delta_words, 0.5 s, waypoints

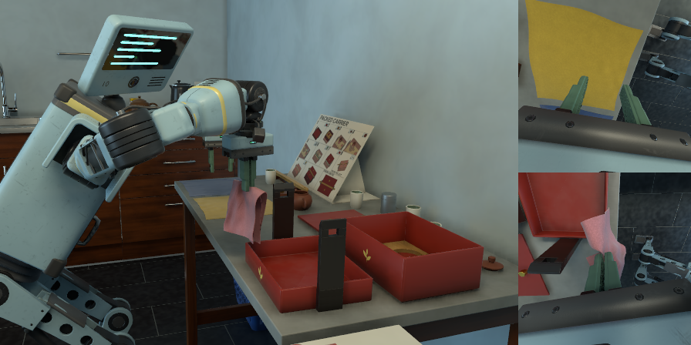R -24 284 1116, 1 100 1, -86 1 -51, 3. L -121 337 1553, 0 100 1, -96 0 -29, 50. Base. Camera 479, 0 22 98, 100 -1 0

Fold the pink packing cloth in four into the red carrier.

R right 34 down 7 near 52 cw 10 tipright 1 close 1 L right 0
